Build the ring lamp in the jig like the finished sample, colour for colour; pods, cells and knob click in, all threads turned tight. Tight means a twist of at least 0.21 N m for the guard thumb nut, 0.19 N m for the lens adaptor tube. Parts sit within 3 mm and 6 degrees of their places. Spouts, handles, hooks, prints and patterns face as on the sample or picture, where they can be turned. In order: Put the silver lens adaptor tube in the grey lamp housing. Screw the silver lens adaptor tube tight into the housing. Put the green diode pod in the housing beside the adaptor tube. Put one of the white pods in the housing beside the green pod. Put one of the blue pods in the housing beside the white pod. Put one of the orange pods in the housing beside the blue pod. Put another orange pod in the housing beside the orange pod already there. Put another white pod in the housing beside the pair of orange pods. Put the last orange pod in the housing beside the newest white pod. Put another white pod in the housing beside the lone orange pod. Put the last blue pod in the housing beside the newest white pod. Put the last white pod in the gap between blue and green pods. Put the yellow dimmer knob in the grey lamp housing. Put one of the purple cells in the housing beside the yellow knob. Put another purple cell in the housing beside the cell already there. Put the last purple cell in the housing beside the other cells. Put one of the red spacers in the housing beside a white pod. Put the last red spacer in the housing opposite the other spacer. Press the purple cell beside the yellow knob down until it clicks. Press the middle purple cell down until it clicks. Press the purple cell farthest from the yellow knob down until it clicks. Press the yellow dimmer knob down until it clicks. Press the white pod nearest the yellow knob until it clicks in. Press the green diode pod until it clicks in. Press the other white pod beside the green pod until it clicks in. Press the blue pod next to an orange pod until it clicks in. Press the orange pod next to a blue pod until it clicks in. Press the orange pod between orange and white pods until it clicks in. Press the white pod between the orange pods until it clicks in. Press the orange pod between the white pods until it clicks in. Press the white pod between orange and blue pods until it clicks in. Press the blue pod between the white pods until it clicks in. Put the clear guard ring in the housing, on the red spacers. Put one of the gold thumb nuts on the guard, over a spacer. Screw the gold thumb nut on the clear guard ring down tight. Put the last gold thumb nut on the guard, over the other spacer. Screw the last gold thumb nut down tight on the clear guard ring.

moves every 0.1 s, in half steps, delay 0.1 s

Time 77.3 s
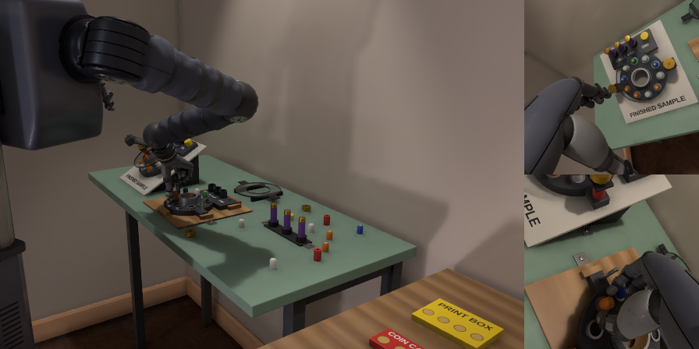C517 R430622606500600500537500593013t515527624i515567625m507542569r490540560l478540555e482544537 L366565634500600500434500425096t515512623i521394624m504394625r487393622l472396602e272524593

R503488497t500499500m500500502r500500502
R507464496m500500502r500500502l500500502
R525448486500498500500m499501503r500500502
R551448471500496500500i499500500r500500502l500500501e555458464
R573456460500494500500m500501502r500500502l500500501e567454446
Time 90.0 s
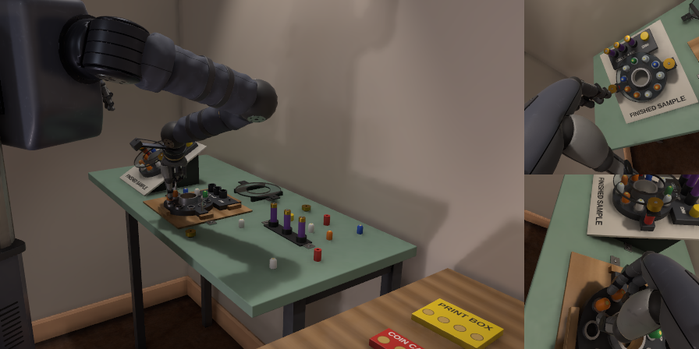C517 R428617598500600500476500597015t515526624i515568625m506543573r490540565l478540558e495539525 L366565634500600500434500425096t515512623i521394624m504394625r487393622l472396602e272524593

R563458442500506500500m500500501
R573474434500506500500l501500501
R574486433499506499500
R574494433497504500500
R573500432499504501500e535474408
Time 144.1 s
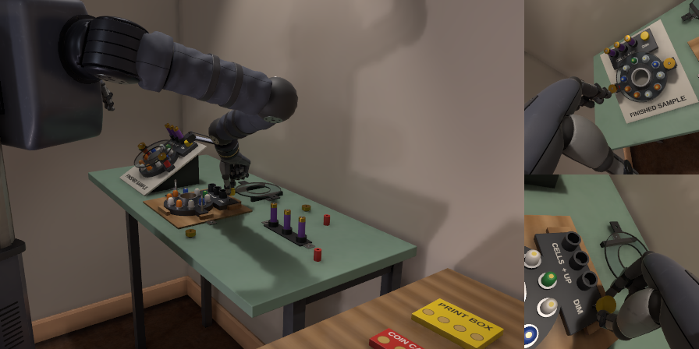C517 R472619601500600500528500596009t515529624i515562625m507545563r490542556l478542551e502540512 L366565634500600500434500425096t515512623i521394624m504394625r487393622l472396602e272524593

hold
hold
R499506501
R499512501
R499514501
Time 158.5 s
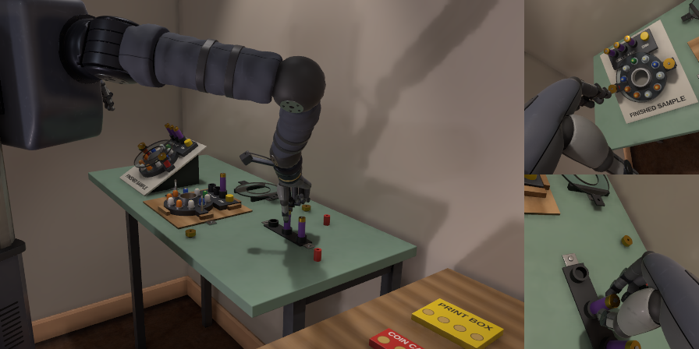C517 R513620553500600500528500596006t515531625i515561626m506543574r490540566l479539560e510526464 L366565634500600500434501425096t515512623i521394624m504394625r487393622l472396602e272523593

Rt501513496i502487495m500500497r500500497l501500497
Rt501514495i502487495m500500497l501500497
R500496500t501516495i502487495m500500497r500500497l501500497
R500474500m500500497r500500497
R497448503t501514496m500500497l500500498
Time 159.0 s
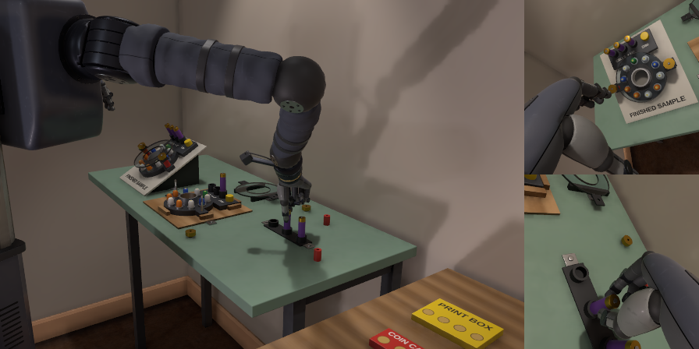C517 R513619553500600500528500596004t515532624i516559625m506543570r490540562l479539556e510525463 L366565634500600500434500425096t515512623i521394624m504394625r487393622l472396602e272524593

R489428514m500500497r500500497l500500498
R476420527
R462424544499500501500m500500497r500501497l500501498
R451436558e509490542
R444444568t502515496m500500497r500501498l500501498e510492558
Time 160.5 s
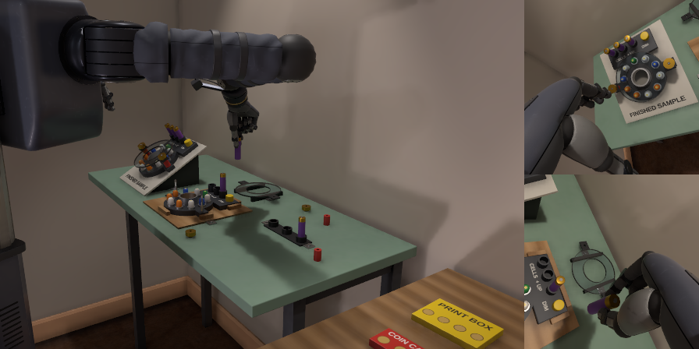C517 R476580600500600499528501596005t515532624i516560625m507545562r490543556l478542551e508517509 L366565634500600500434500425096t515512623i521394624m504394625r487393622l472396602e272524593

R440522573
R450548560
R461572546e461536557
R478590526
R493594510
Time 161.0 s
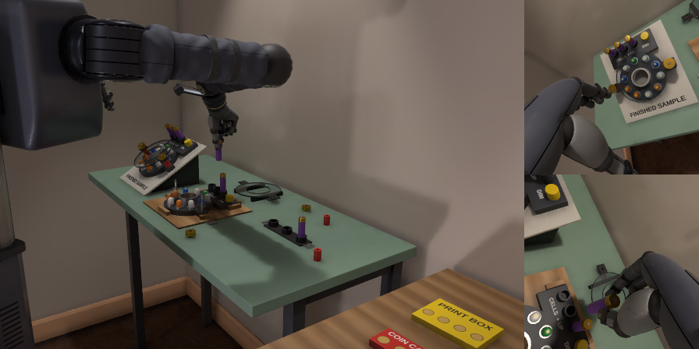C517 R462592616500600499528501596005t515532624i516560625m507545562r490543556l478542551e498526527 L366565634500600500434501425096t515512623i521394624m504394625r487393622l472396602e272524593

R500580500
R500558497
R500530497
hold
R500500500
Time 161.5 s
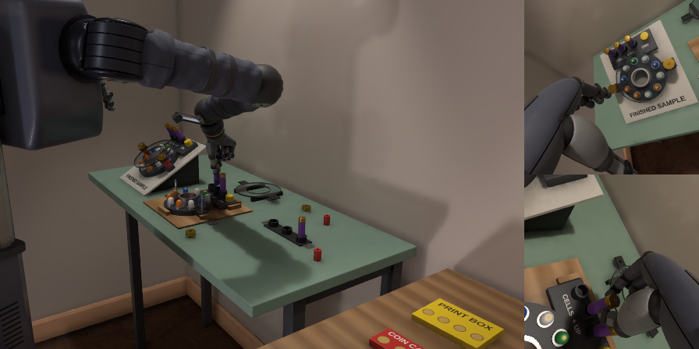C517 R462608617500600500528500596005t515532624i516560625m507545562r490543556l478542551e495534527 L366565634500600500434500425096t515512623i521394624m504394625r487393622l472396602e272524593

hold
hold
R503502500
R504508499
R504510499
R501508499
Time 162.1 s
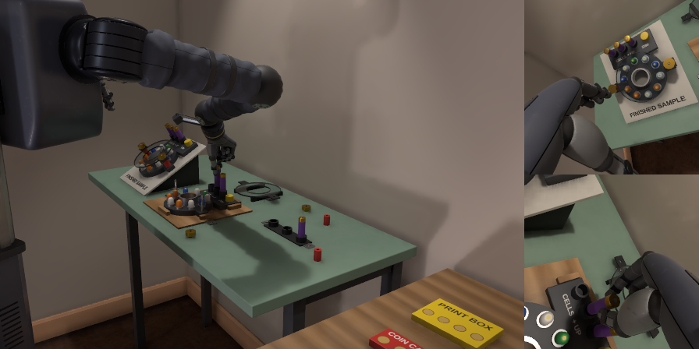C517 R462609616500600500528500596005t515532624i516560625m507545562r490543556l478542551e495535527 L366565634500600500434500425096t515512623i521394624m504394625r487393622l472396602e272524593

R500506500
R500508500
R500512500
R499516499
hold
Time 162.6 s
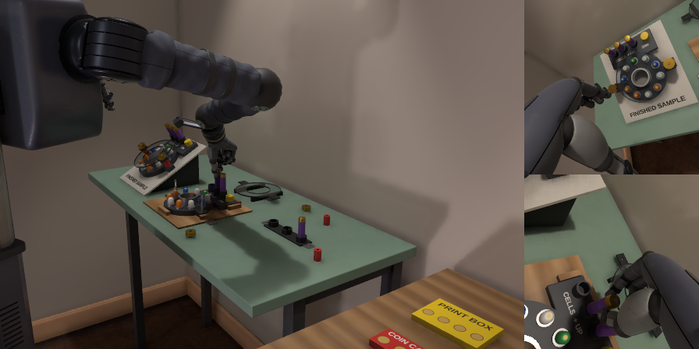C517 R462612617500600500528500596005t515532624i516560625m507545562r490543556l478542551e495536527 L366565634500600500434501425096t515512623i521394624m504394625r487393622l472396602e272524593

hold
hold
Rt501507498i501493498
Rt500499500i500499500
R500502500t500498500i500501500
Rt500498500i500503500
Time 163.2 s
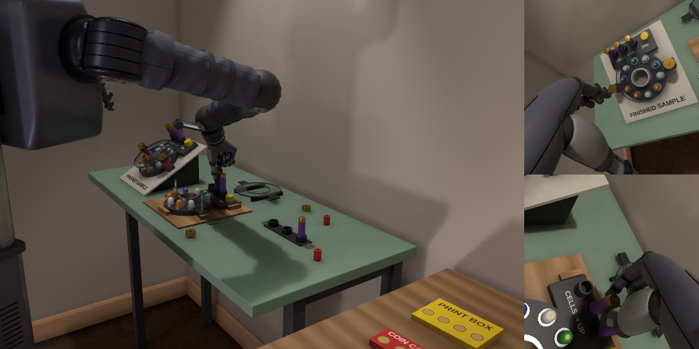C517 R462612616500600500528500596007t515531624i515561625m507545562r490543556l478542551e494537527 L366565634500600500434501425096t515512623i521394624m504394625r487393622l472396602e272524593

Rt500497500i500504500
Rt500495500i499506500m500500502r500499502l500499501
Rm500497504r500496504l501497503
Ri500503500m500498508r500499505l501498505
Rm500499504r500499503
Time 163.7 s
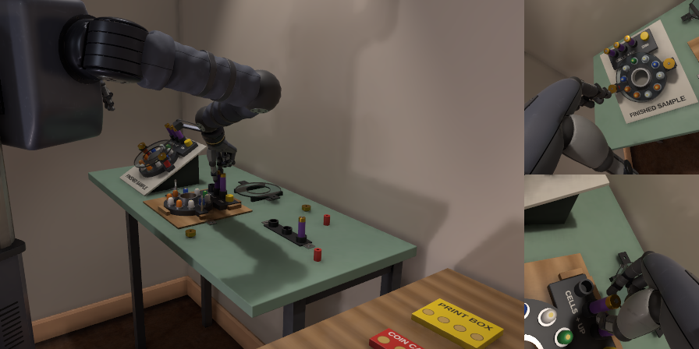C517 R462613616500600500528500596015t515525624i515567625m507544565r490541558l478539553e494537527 L366565634500600500434500425096t515512623i521394624m504394625r487393622l472396602e272524593

Ri500501500m500500503r500501505l500500502
R500486500m500500502l500500502e503484503
R500460500
R510442490m499500502r500500502l500500502
R525440469m499500502
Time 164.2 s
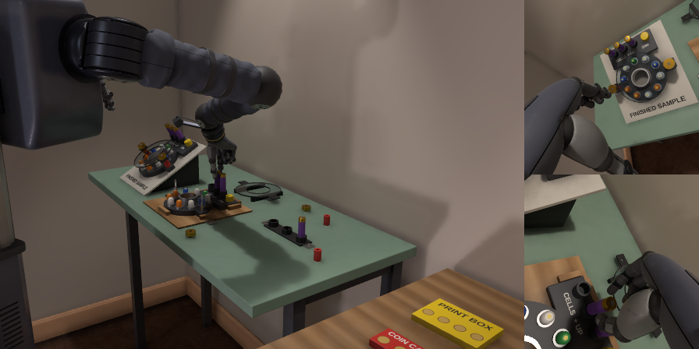C517 R462607616500600500528500596016t515525624i515569625m507543571r490541564l478539557e496532526 L366565634500600500434500425096t515512623i521394624m504394625r487393622l472396602e272523592

R542452446m500500502r500499501l501500502
R556474429m500500502r500499501e548474426
R563492419m500500502e545480418
R564500418m500501502e540484411
R564504418e533490406
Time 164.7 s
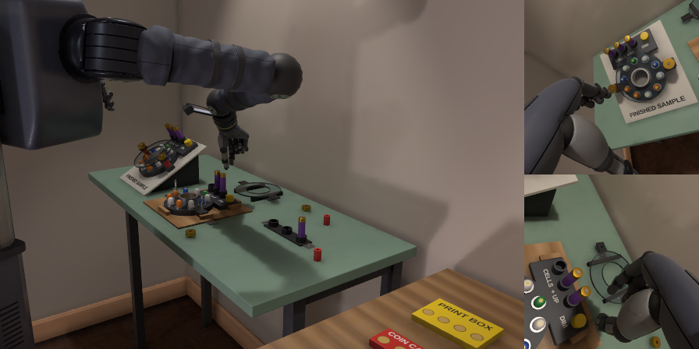C517 R475599600500600500528500596016t515525624i515569625m506543573r490540566l479539559e508526506 L366565634500600500434500425096t515512623i521394624m504394625r487393622l472396602e272524593

R564504418e526486408
R564506418
R563508419
R563510419
R563510419
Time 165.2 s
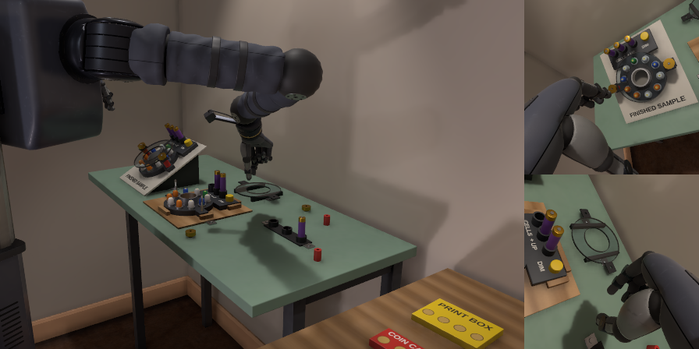C517 R492600577500600500528500596016t515525624i515569625m506543574r490540566l479539559e512523481 L366565634500600500434500425096t515512623i521394624m504394625r487393622l472396602e272523592

R566512419
R563514419
R563516419
R563516419
R564518420
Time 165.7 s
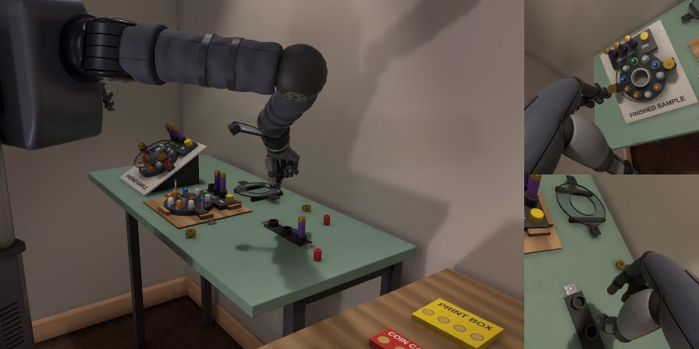C517 R509604555500600500528500596016t515525624i515569625m506544574r490540566l479539559e510520458 L366565634500600500434500425096t515512623i521394624m504394625r487393622l472396602e272523592

R564522420
R555524430
R539524449
R524518470
R510510487
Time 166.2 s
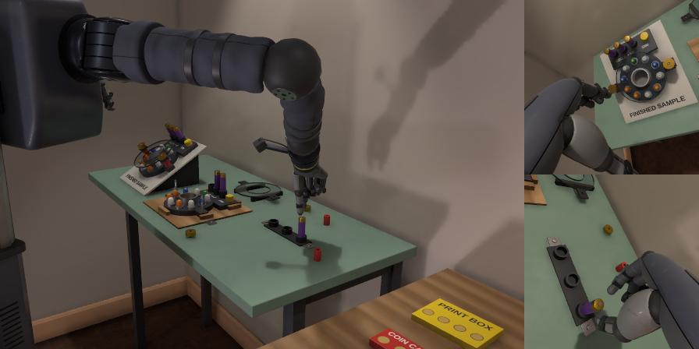C517 R522610537500600500528500596016t515525624i515569625m506544574r490540566l479539559e506518448 L366565634500600500434501425096t515512623i521394624m504394625r487393622l472396602e272523592

R501502499
hold
hold
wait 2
R499500501
hold
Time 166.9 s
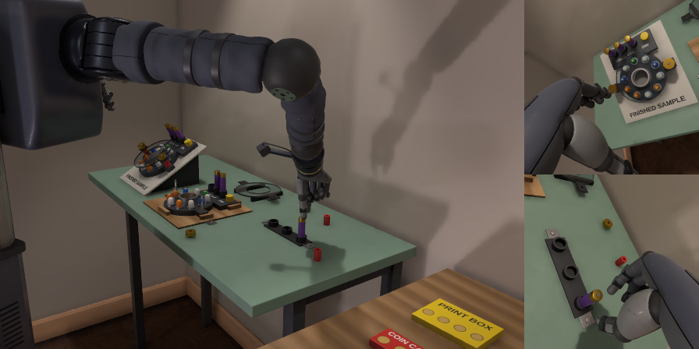C517 R523611537500600500528500596016t515525624i515569625m506544574r490540566l479539559e506518448 L366565634500600500434501425096t515512623i521394624m504394625r487393622l472396602e272523593

hold
hold
R494510511
R490520521
R492526520
R497528511e509506525
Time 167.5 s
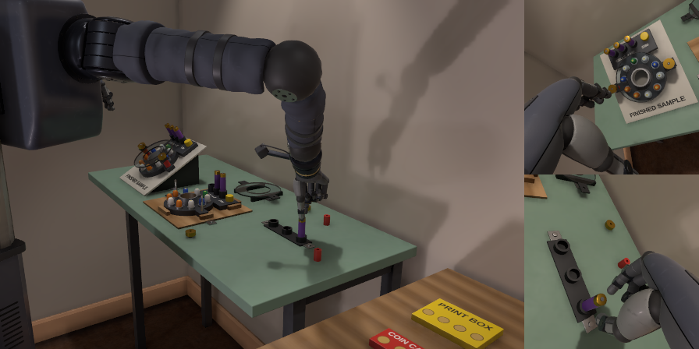C517 R522613540500600500528500596016t515525624i515569625m506544574r490540566l479539559e508520452 L366565634500600500434501425096t515512623i521394624m504394625r487393622l472396602e272523592

R499530504
R499528501
R500520497
hold
hold
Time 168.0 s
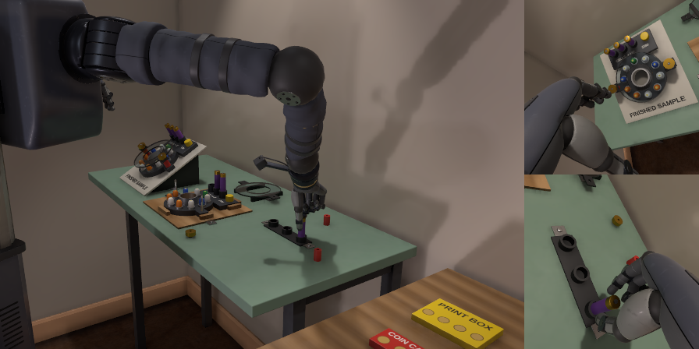C517 R521620540500600500528500596016t515525624i515569625m506544574r490540566l479539559e509521456 L366565634500600500434501425096t515512623i521394624m504394625r487393622l472396602e272523592

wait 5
Rt500505500i500495500
hold
Rt500505500i500495500
Rt500505500i500495500
Rt500504500i500495500
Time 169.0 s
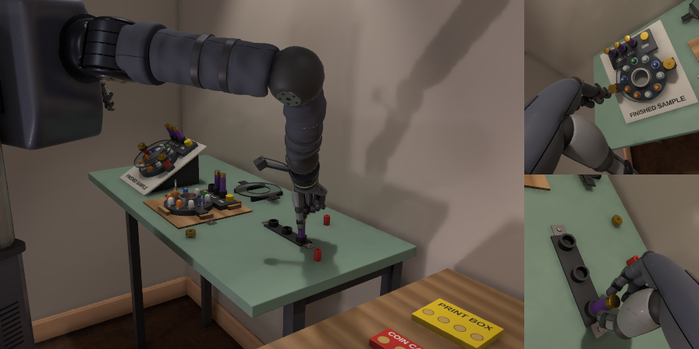C517 R521620540500600500528500596009t515530624i515564626m506544574r490540566l479539559e509521455 L366565634500600500434501425096t515512623i521394624m504394625r487393622l472396602e272523592

Rt500505500i501494500
Rt500503499i500496499
R501500499t501508497i502492497m500500498r500500498l500500499
Rt501514495i502487495m500500497r500500497l500500497
Rt501515495i502486495m500500497
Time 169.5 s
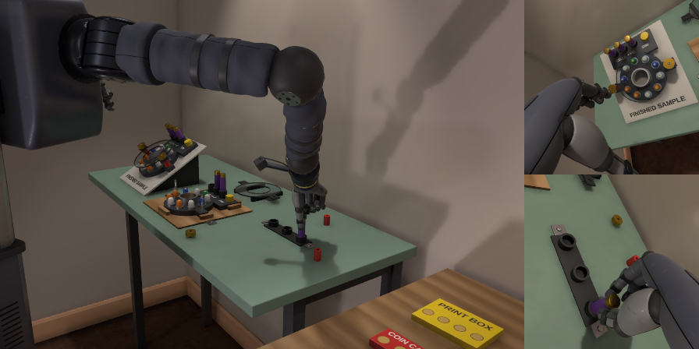C517 R522620540500600500528500596005t515532624i516560625m507544573r490540564l479539558e509521455 L366565634500600500434500425096t515512623i521394624m504394625r487393622l472396602e272523592

R500486500m500500497r500500497l501501497
R499460501m500500497r500500497l501501498
R492438509m500500497l501501498
R480426523m500500497r500500497l500500498
R468426541
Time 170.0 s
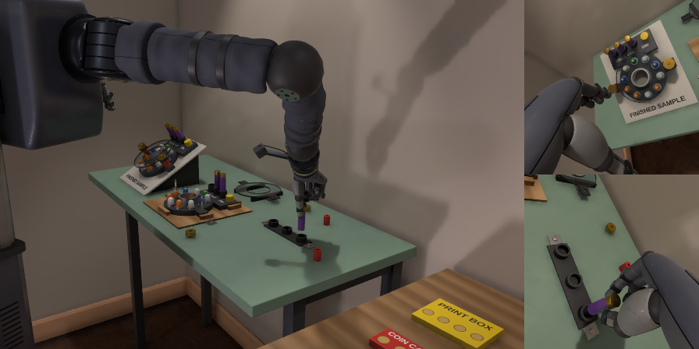C517 R520608542500600500528500596004t515533624i516560625m507544568r490540560l479540554e508518451 L366565634500600500434501425096t515512623i521394624m504394625r487393622l472396602e272523593

R455436557m500500497r500501497l500500498
R447448568
R443454573m500500497l500501498e516498555
R441458574t502514496m500500497r499501498e516496566
R441460574e515494571
